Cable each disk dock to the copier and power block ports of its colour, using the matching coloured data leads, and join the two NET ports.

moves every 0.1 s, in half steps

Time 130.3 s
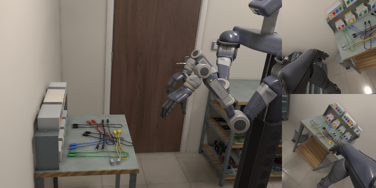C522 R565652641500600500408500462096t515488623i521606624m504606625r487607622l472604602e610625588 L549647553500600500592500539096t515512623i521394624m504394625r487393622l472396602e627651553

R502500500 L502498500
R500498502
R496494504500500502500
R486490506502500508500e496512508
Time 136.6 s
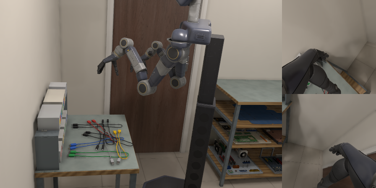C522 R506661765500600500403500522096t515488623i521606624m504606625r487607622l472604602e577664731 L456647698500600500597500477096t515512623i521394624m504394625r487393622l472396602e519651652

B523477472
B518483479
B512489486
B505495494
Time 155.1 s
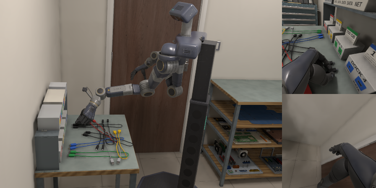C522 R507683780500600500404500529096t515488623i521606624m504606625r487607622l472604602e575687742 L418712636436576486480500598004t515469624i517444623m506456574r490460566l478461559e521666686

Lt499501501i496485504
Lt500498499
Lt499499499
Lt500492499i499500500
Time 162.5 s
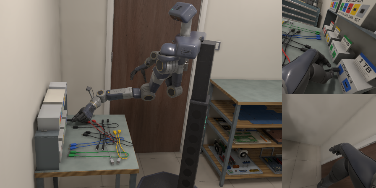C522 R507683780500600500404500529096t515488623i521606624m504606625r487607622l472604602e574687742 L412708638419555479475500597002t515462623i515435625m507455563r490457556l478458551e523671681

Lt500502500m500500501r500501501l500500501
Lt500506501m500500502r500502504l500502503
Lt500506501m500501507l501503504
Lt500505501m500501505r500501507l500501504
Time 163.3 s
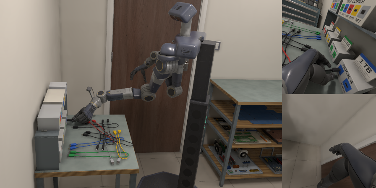C522 R507683780500600500404500529096t515488623i521606624m504606625r487607622l472604602e574687742 L412708638419554478474500597008t515469625i515436625m506457573r490460565l478460557e524671681

Li500501500m500500502
Lm500500501l500500502
Lr500500501
Lt500494500i500505500l501501502
L501500498l501501501
L501500498502500501500i500505500
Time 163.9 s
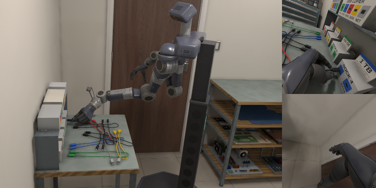C522 R507683780500600500404500529096t515488623i521606624m504606625r487607622l472604602e574687742 L412708638419554478474500597001t515464625i516440625m506457574r490460566l479461560e524671681

L501500498t500495500i500505500
Lt500495500i500505500
Lt500495500
Lt501493498i501507498m500500499r500500499
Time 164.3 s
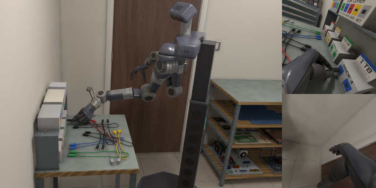C522 R507683780500600500404500529096t515488623i521606624m504606625r487607622l472604602e574687742 L412708638418554478474499597000t514462625i516443626m506457574r490460566l479461560e524671681

L500500500t502490497i502511497m500500497r500500497l500500498
Lt502490497l500500497
Lt502490496i502511496m500500497r500500497
L498498499t502488496i502513496m500500497r500500497l501500497
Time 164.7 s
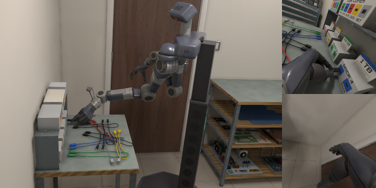C522 R507683780500600500404500529096t515488623i521606624m504606625r487607622l472604602e574687742 L413708638419554478474499597000t514460625i516445626m506457571r490460563l479461557e524671681

Lt502487495i502514495m500500497r500500497
Lt502486495m500500497r500500497l501499498
Lt502485495i503515494m500500497l500499498
L497498501t502484494i503516493m500500497r500499498
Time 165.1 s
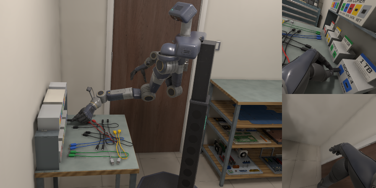C522 R507683780500600500404500529096t515488623i521606624m504606625r487607622l472604602e574687742 L412708638419554478474499597000t514460624i517445626m506456567r490460560l479460554e523671681

L495498502t502483494i503517493m500499498
L490496503t503482493i503519492m500499498r499499498l500499499
L487498501t503481493l500499499
L484498503t504480492i504521491m500500498r499499498l500499498
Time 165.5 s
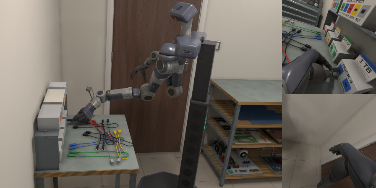C522 R507683780500600500404500529096t515488623i521606624m504606625r487607622l472604602e574687742 L412708638419554478473500596000t513459624i516445626m506455565r490459558l479459553e522671681

L483498505
L482500504
L480502503t504480492i504522491r500499499
L480500503
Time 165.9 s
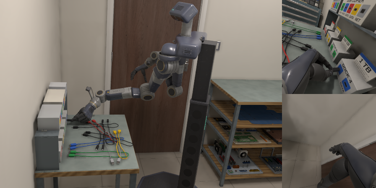C522 R507683780500600500404500529096t515488623i521606624m504606625r487607622l472604602e574687742 L412708639419554477472500596000t513458624i516445626m506456564r490458557l478459552e521670681

L480498501
L478498501
L480500503
hold
hold
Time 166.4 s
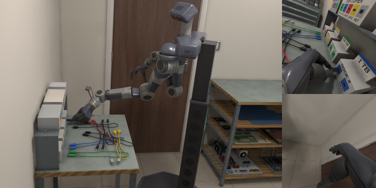C522 R507683780500600500404500529096t515488623i521606624m504606625r487607622l472604602e574687742 L411707639419554477472500596000t513458624i516445626m506456564r490458556l478459551e521670681

L494502500t504482493i504521491m500499500
L503498499t503492496i502511495m500500502r500501502l500500501
L516490502t501507500i500497499m500501505r500501504l501501504e523502508
L532480505t500515501i499488500m500501509r500502508l501502507e536502513
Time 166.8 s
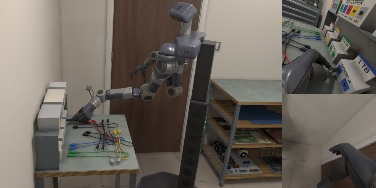C522 R506683780500600500404500529096t515488623i521606624m504606625r487607622l472604602e574687742 L412706639419554478474499597000t515457623i517448625m506456566r490458558l478459553e524671682

L552464502501504496500m500500505e552506515
L568452495502506490500t500510501m500500502l500501504
L577452481503508486500t500504500i499497500m500500502r500500502
L581458466503508486500m500500502r500500502l500500501
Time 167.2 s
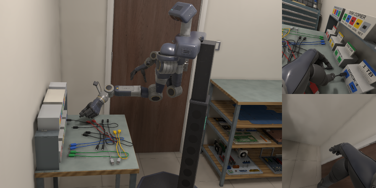C522 R507683780500600500404500529096t515488623i521606624m504606625r487607622l472604602e574687742 L426698638421559483478499598010t515471624i515436625m506456571r490460565l479461559e538672684

L581472449503508486500m500500502e562508493
L579488437503508486500m500500502e555508488
L573502429501508485500e547510481
L567512427501508485500e536510477
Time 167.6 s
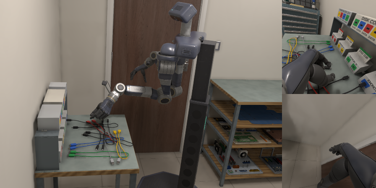C522 R507683780500600500404500529096t515488623i521606624m504606625r487607622l472604602e574687742 L444695626427567489485499599011t515471624i515435625m506456574r490460566l479461559e551674681

L545526436501508485500e517512476
L521538448501506485500e498514476
L498540470502506488500e486514476
L485534488502504490500e482514479
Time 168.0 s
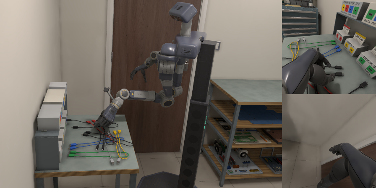C522 R507683780500600500404500529096t515488623i521606624m504606625r487607622l472604602e574686742 L449702615434574494491499600011t515471624i515435625m506456574r490460566l479461559e552677675

L491520497500502494500
hold
hold
hold
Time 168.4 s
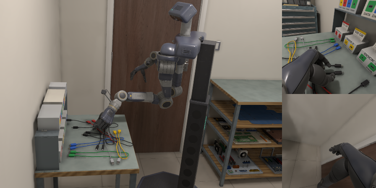C522 R507683780500600500404500529096t515488623i521606624m504606625r487607622l472604602e574687742 L448705615436576495491500600011t515471624i515435625m506456574r490460566l479461559e551678674

hold
hold
L500500500
L498500499
L500498500
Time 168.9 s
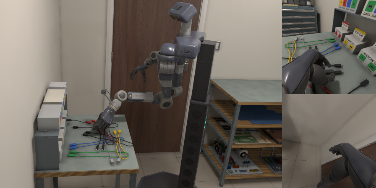C522 R507683780500600500404500529096t515488623i521606624m504606625r487607622l472604602e574687742 L447705615436576495491500600011t515471624i515435625m506456574r490460566l479461559e550678674

hold
hold
hold
L486506497500504500500t500497500i500503500
L472514496499506502500t501491498i502509498m500500498r500500498l500500499
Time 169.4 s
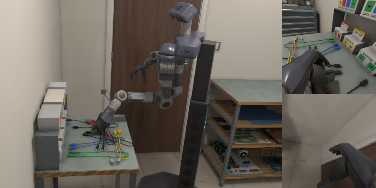C522 R507683780500600500404500529096t515488623i521606624m504606625r487607622l472604602e574687742 L446705615436576496493500600010t515471624i515435625m506456574r490460566l479461559e549679673

L472526496499506502500t500496499i500504499m500500499r500500499l501500500
L478532496500506500500t500502500i500498500m500500501r500500501
L488528498m500500501r500500501l500500501
L496522500
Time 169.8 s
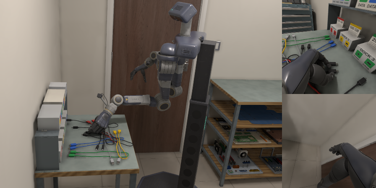C522 R506683780500600500404500529096t515488623i521606624m504606625r487607622l472604602e574687742 L441712614435576498496500600007t515469624i516438625m506456574r490460566l479461559e547681669

L500512500
hold
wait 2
Lt499500501
L503500497
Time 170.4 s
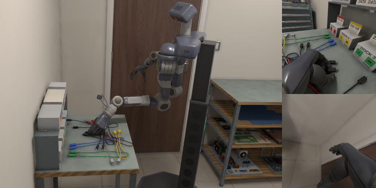C522 R507683780500600500404500529096t515488623i521606624m504606625r487607622l472604602e574687742 L440713614435576498496500600009t515470624i516437625m506456574r490460566l478461560e547681669

hold
Lt499500500
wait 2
Lt499493500i500503501
hold
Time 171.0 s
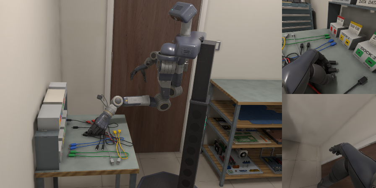C522 R507683780500600500404500529096t515488623i521606624m504606625r487607622l472604602e574687742 L441713614435576498496500600007t516469625i516437626m506456574r490460566l478461560e547681669

Li500504500
Lt499492499i500507500
Lt499492499i501506500
Lt499495499i500502500
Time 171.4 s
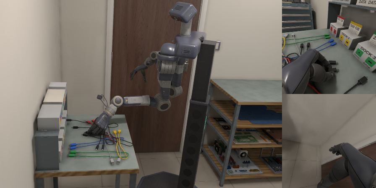C522 R507683780500600500404500529096t515488623i521606624m504606625r487607622l472604602e574687742 L441713614435576498496500600001t516465626i516441627m506456574r490460566l478461560e547681669

Lt499492497i501506497r500500499l501500499
Lt500488496i502511496m500500497r500500497l501500497
Lt500487496i502512496
Lt500486496i502512496m500500497r500500497l501500497
Lm500500497r500500497l501500497
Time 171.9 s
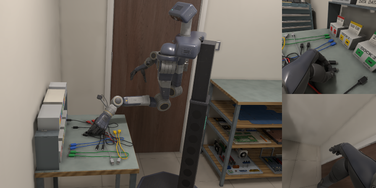C522 R507683780500600500404500529096t515488623i521606624m504606625r487607622l472604602e574687742 L441713614435576498496500600000t516464625i516442626m507456571r490460563l479461557e547681669

Lm500500497
Lm500500497r500500497l500500498
L501498498t500483494i502515495m500500497r500500497l500500498
L501494498m500500497l500500498
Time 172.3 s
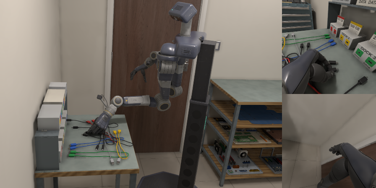C522 R507683780500600500404500529096t515488623i521606624m504606625r487607622l472604602e574687742 L441713614435576498496500600000t516463625i516442626m507456567r490460559l479461554e547681669

L503486499t500485495i502514495m500500497r500499497l500499498
L502480501t500490497i502510497m500500497
L504474501500506500500t500491497i501509497m500499498l500499499
L508470503500518500500r500498500l500499500
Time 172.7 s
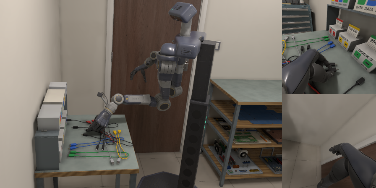C522 R507683780500600500404500529096t515488623i521606624m504606625r487607622l472604602e574687742 L441708615435576500500500600000t516464625i516442626m507455564r490459557l479460552e547681669

L512470509500528500500
L517472517500534500500m500500501
L525478526500536500500
L529484536500536500500
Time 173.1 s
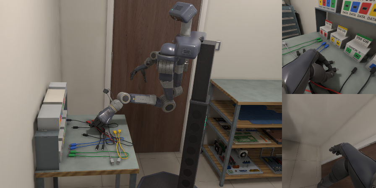C522 R507683780500600500404500529096t515488623i521606624m504606625r487607622l472604602e574687742 L445703620438576517526500597001t516464625i516442626m507455565r490458557l478459552e554681667

L533490542499536497500e535484526
L537492544499536497500e532478535
L537494545498536499500e532476535
L537496545500536500500e530478528
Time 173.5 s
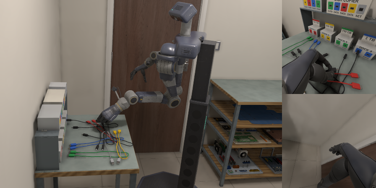C522 R507683780500600500404500529096t515488623i521606624m504606625r487607622l472604602e574686742 L453701631445577532551501586001t515464625i516441626m507455565r490458557l478459552e562676674

L538496546500536500500e528480523
L538498548498536499500e525480520
L537500550499536497500e518482520
L537504550501538498500e507478528
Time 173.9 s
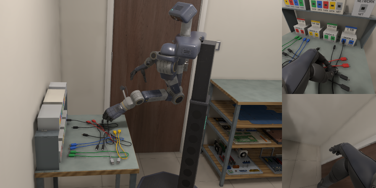C522 R507683780500600500404500529096t515488623i521606624m504606625r487607622l472604602e574687742 L461701641455578544570500572000t515464625i516441626m507455565r490458557l478459552e568672679

L536504547500538500500e490472545
L536504547498536499500e476468555
L533506548498536499500e466470551
L532506546500536500500e464476540
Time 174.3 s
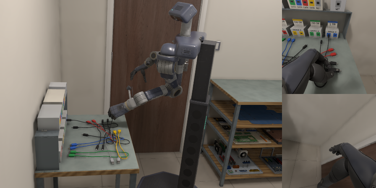C522 R507683780500600500404500529096t515488623i521606624m504606625r487607622l472604602e574687742 L469703652469578554587500549000t515464625i516441626m507455565r490458557l478459552e563665690

L530510539500536500500e468488522
L524516532500538500500e475504504
L519524524498536499500t502491497e478514490
L512530515498530499500e482522480
